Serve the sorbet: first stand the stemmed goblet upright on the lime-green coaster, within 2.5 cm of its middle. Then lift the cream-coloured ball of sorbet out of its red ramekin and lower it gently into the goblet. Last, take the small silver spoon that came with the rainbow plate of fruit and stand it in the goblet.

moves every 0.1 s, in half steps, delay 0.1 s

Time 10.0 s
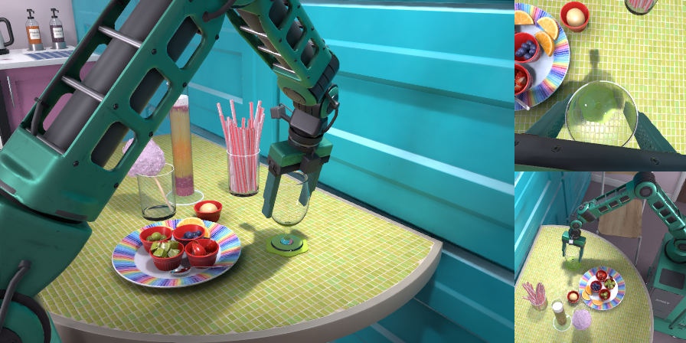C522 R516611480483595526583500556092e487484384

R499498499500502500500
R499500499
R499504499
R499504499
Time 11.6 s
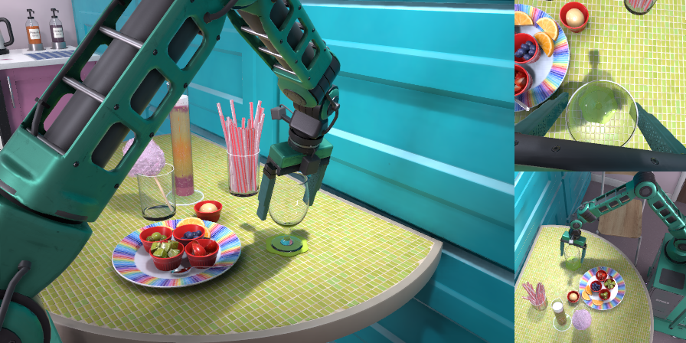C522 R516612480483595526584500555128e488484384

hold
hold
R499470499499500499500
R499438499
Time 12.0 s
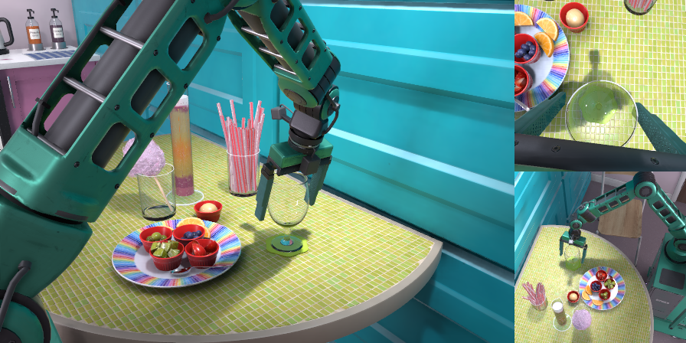C522 R516610480483595526584500555128e487484383

R497406497
R494398500
R472398514505500503500
R449418533508500506500
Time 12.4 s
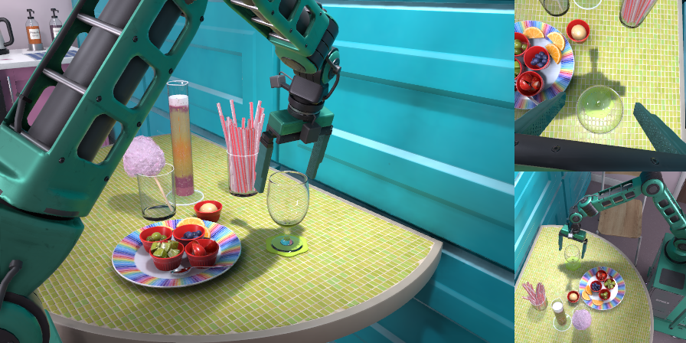C522 R514590481483595527584500555128e482478377

R422448548514502509500
R402478561515502511500
R390494566518502511500
R389498568519502512500
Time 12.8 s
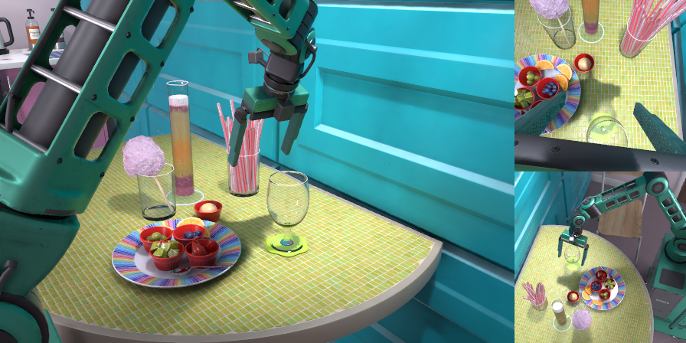C522 R496584493477590536584500554128e479476377

R394510565519502512500
R400528563519502512500
R421560550519502512500
R443588535519504512500
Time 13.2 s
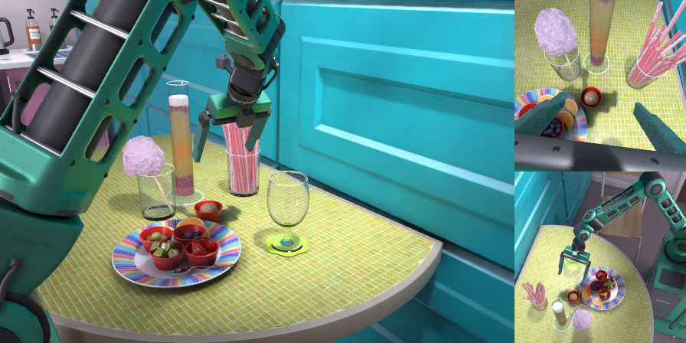C522 R476590506470582548585500552128e481480382

R463596522516504509500
R466586519515502508500e551566551
R475566514512500508500e544560546
R480550510510500505500e539554538
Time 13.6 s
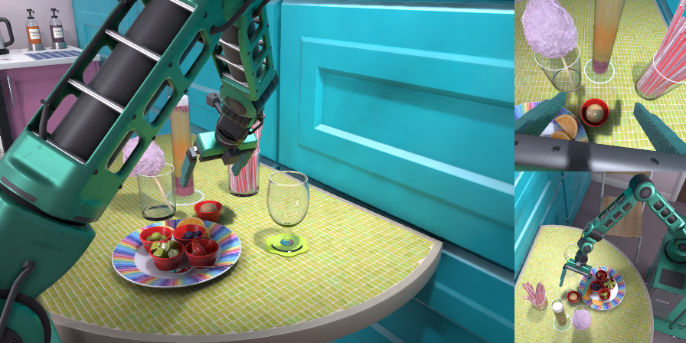C522 R469608511466575557586500551128e489489390

R493524504
hold
hold
R499496499
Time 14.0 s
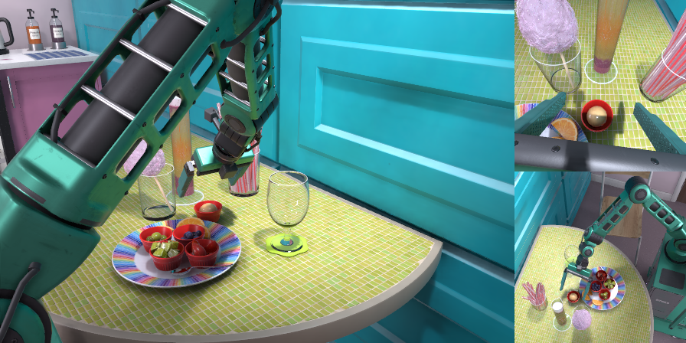C522 R468612512466574558586500551128e490491391

R499498499500500500460
R499504499501502501460
R499512499501502501460
R497520497
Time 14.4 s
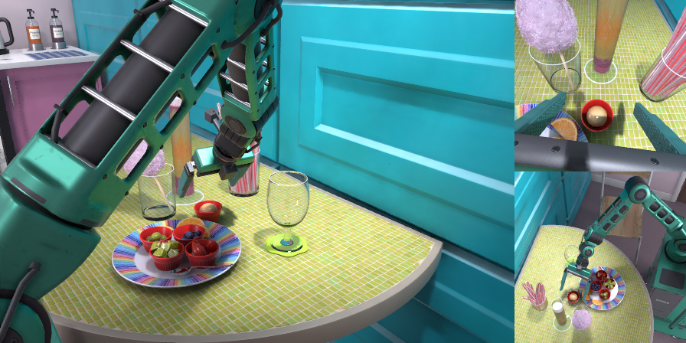C522 R468613512466573559587500550128e491492391

R496524498
R497526500500500500460
R497528500500500500460
R499524499500500500460
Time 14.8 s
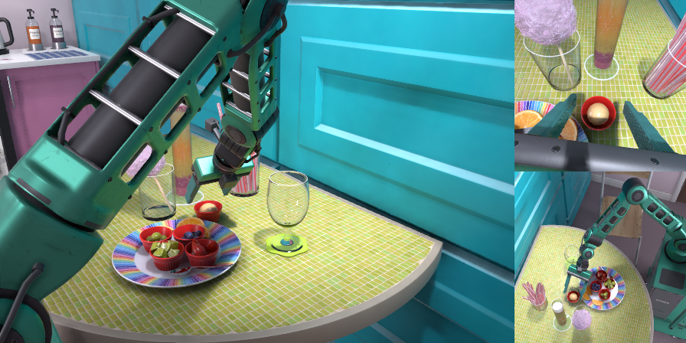C522 R468619512466573559586500550088e493495394

R499522499500500500460
R499518499500500500466
R497514500
R499508499
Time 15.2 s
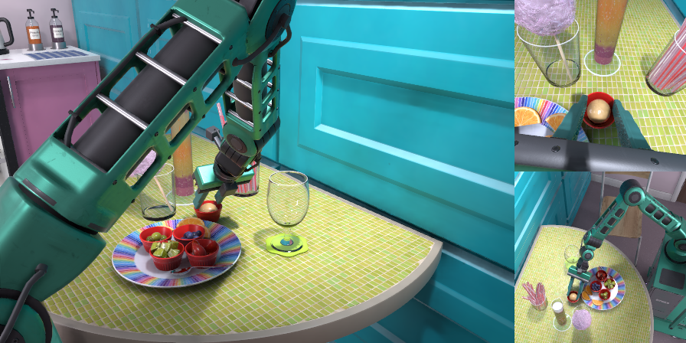C522 R468622512465573559586500550048e494497395

R499508499
hold
hold
hold
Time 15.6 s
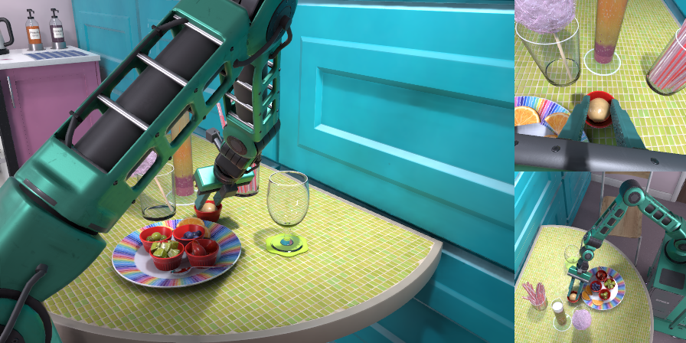C522 R468623512465573559586500550039e495498396

hold
R499506499500500500503
R499516499499498499500
R499524499
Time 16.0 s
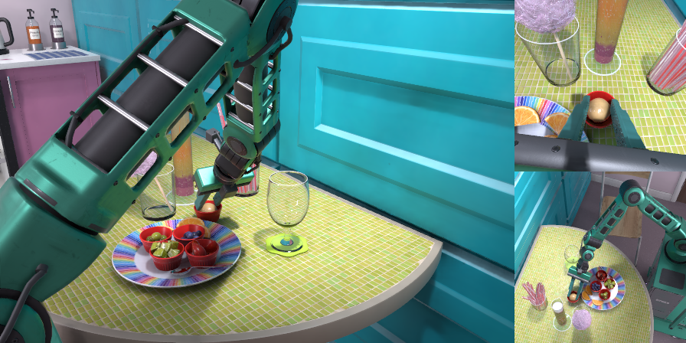C522 R468623512465573559586500551039e495498396

R497528497
R497530497
R497532497
R497534497
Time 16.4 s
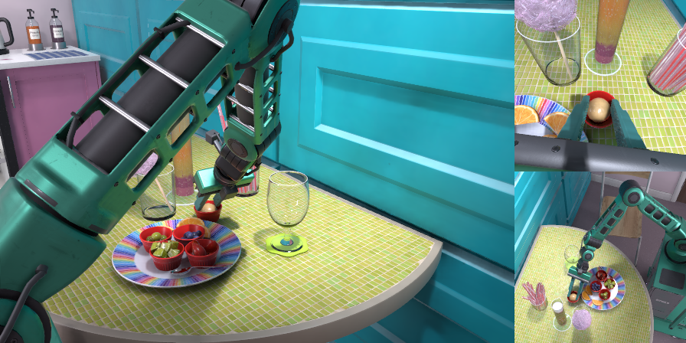C522 R468624512465572560586499551040e496499396

hold
R500534497
hold
R500534497
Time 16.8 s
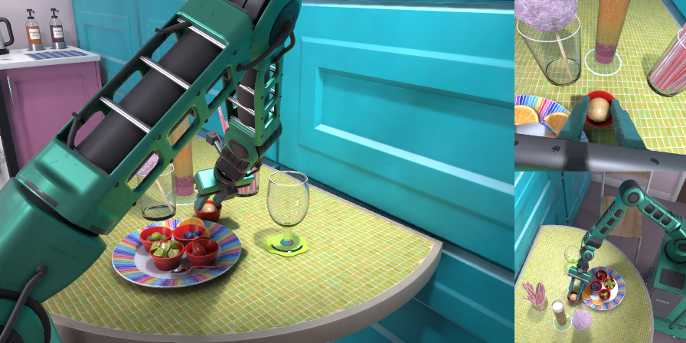C522 R468624512464571560586500551040e496499396

hold
hold
R500534497492502497505
R500536497490502495500
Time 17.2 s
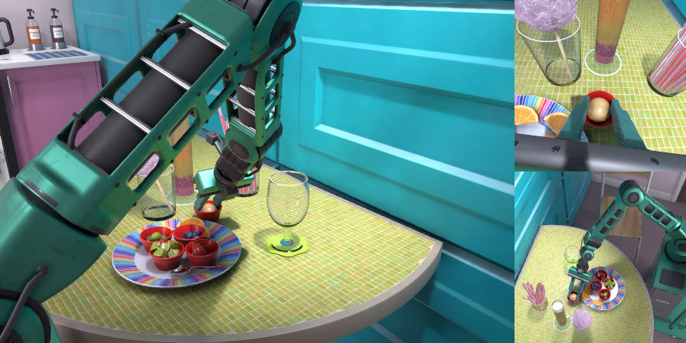C522 R468624512464572560586500551041e496499396

R500538494490502495500
hold
R500540494
hold
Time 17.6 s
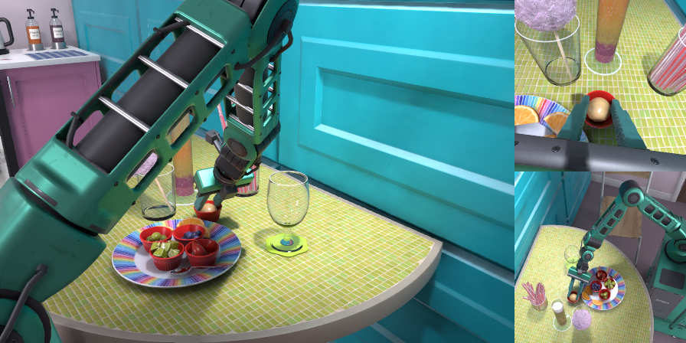C522 R468624512465573559586500551041e495499396

hold
hold
R500538494
hold
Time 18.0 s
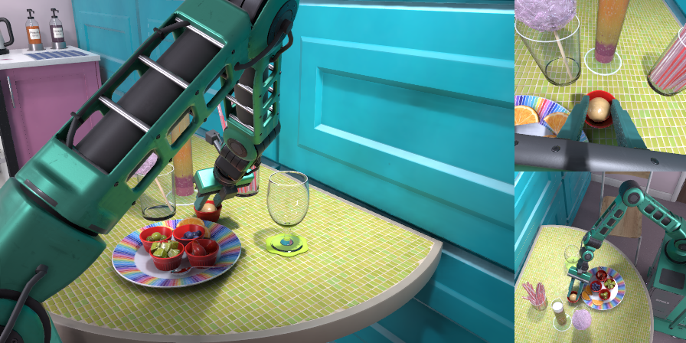C522 R468624512465573559586500551041e495499396

hold
hold
R500538494496502498500
R500538494501502501500
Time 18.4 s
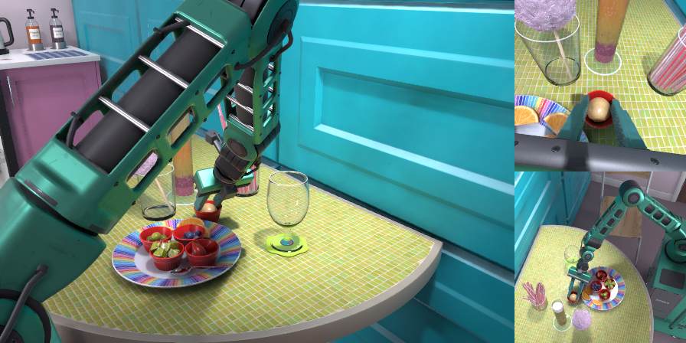C522 R468624512465572560586500551041e496499396

R500538494504502504500
R500536494505500506500
R500536494499500501500
R500538494486500494500
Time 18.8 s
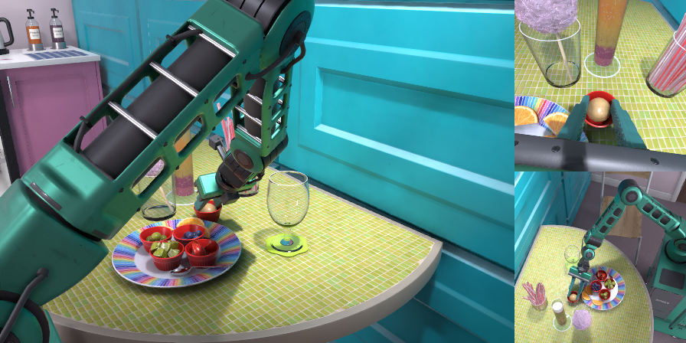C522 R468624512462566565586500551041e500502395

R499538496477502486500
R499540496474502486500
R500540494479500489500
R500540494490500495500
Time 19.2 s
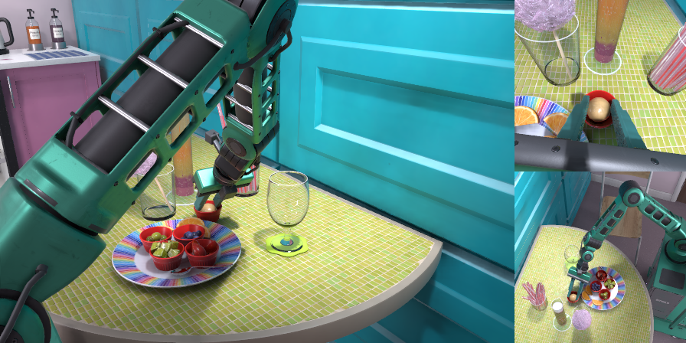C522 R468624512466574558586500551041e494498397

R500540494496500498500
hold
hold
R500540494493502498497
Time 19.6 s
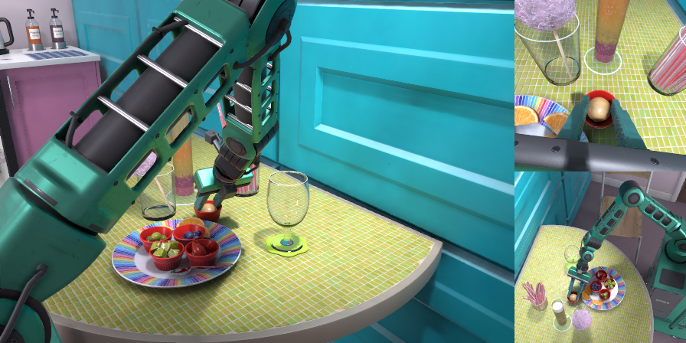C522 R468624512466573559586500551041e495499397

hold
hold
hold
R500538494492500497497
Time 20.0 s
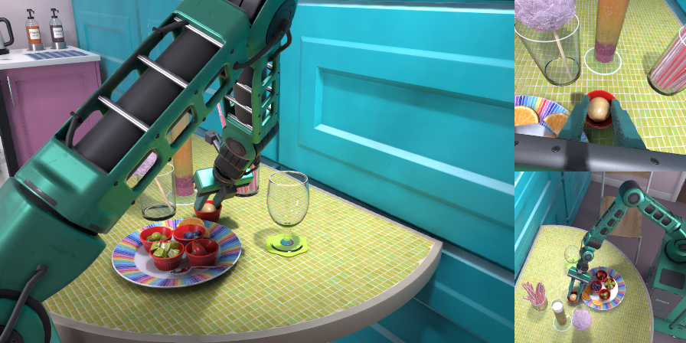C522 R468624512466573559586500551040e495499397

R500538494492500497497
R500540494492500497497
R500540494492500497497
R500540494493502495497
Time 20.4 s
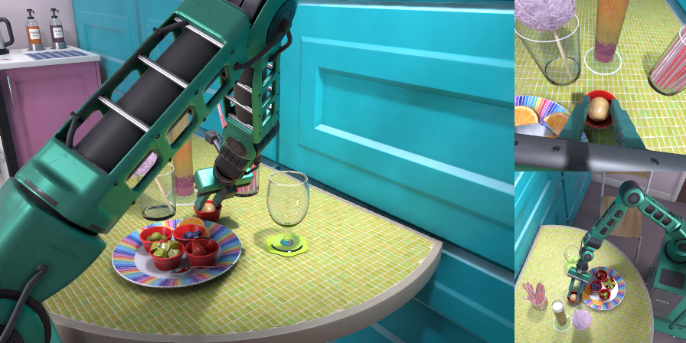C522 R468624512465573558586500551039e495499397

R500538494493502495497
R500538494492500497497
hold
hold
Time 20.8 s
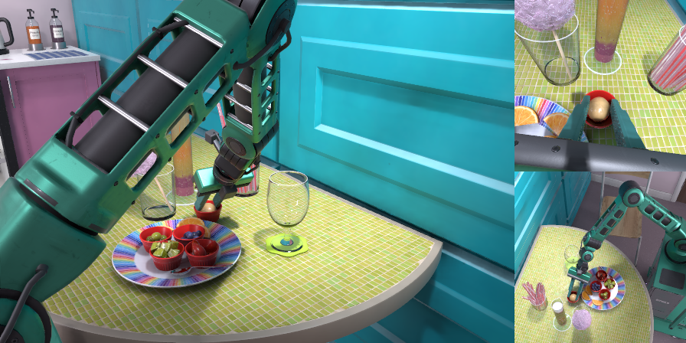C522 R468624512466573558586500551039e495499397

hold
R502536493484500491500
R502534493473500484500
R500532492466502480500
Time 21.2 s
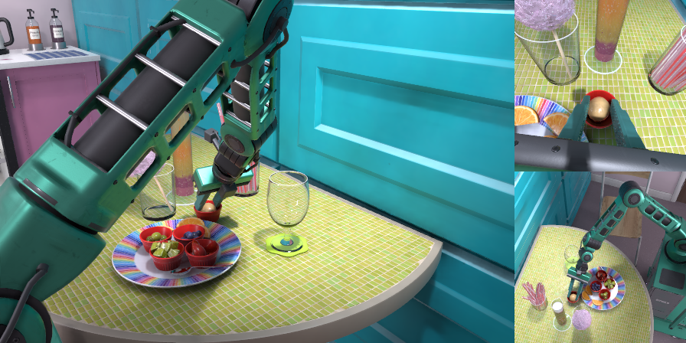C522 R468625512468578553586500551039e491497399

R502532490466502480497
R503532489466502480497
R503532489466500480497
R503532489466500480497
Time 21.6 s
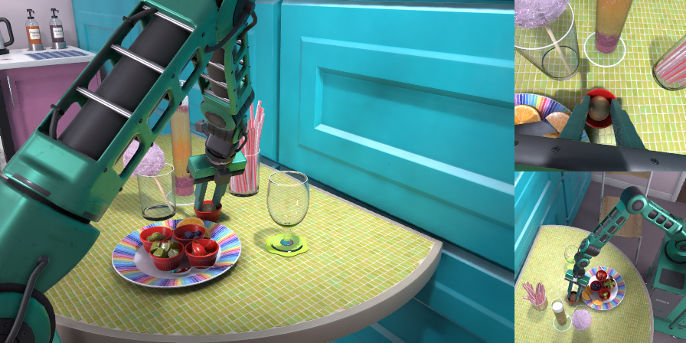C522 R468625512478590537586500551038e480494405

R505532488466502480497
R505532488466502480497
R506532486466502480497
R506534486466502480497
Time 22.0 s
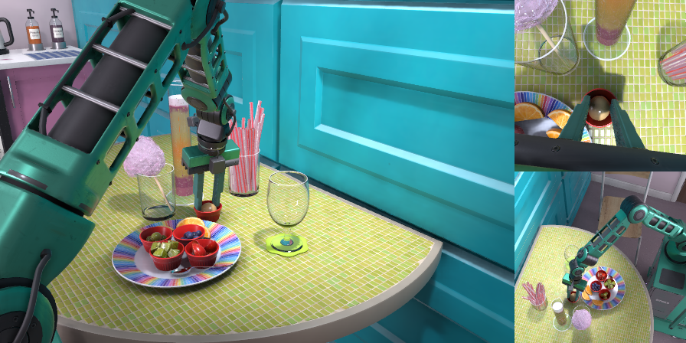C522 R468625512489598519586500551038e470496413

R505534485467502481500
R505532485477502486500
hold
hold
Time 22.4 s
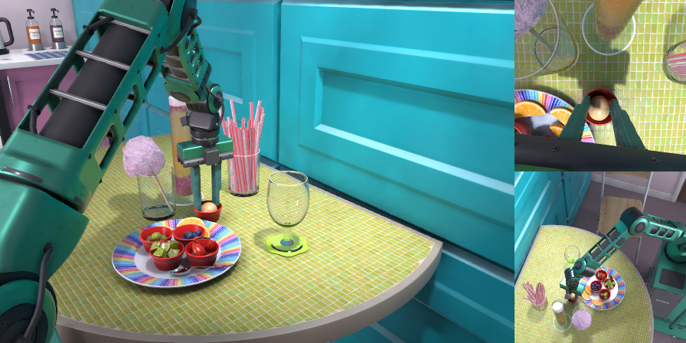C522 R468625512497600506586499551038e461499420

R505526488
R504520486493500501500
R504514486
R503506489
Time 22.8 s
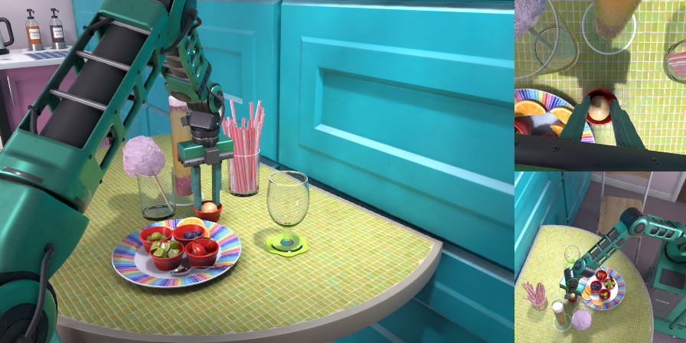C522 R468625511496600505586500551038e462499420

R502498490
R500490492
R500480494
R499472499
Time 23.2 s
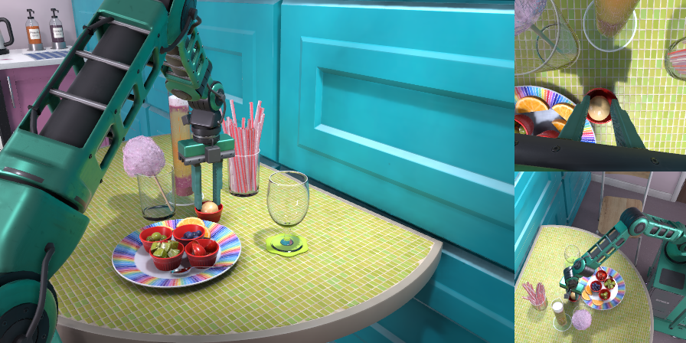C522 R468623510497600503586501551039e461498419

R499478499
R499490499
hold
R499496499
